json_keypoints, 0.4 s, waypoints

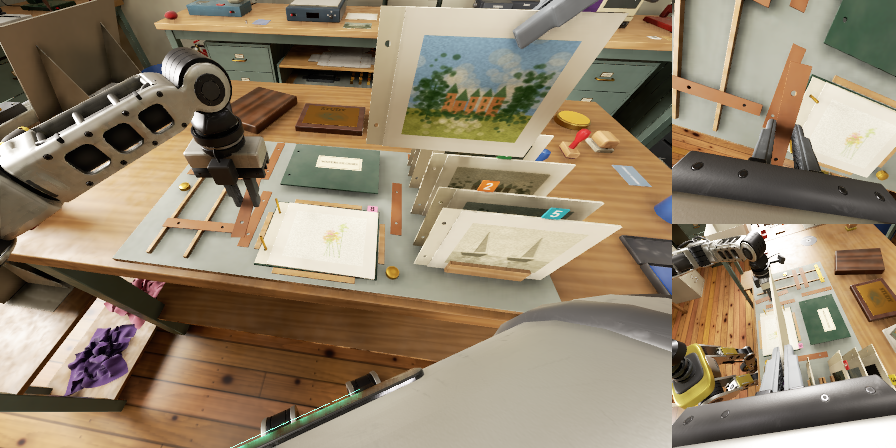R 336 -320 363, 33 62 -71, 88 -47 0, 3. L 470 24 101, 0 0 -100, -34 -94 0, 23. Base. Head -20 52. Camera 111 -26 434, 58 -21 -79, -34 -94 0
{"right": {"points": [296.2, -394.6, 448.3, 326.0, -314.5, 363.3, 346.6, -325.5, 363.4]}, "left": {"points": [470.2, 24.2, 221.2, 463.2, 4.3, 101.2, 477.8, 44.5, 101.2]}, "base": [0.0, 0.0, 0.000], "head": [-0.350, 0.907]}

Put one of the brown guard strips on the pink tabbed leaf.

{"right": {"points": [300.6, -387.8, 459.2, 331.1, -308.0, 374.4, 349.1, -317.4, 374.4]}, "left": {"points": [458.6, 14.1, 204.1, 453.9, 4.6, 84.2, 463.2, 22.3, 84.1]}, "base": [0.0, 0.0, 0.001]}
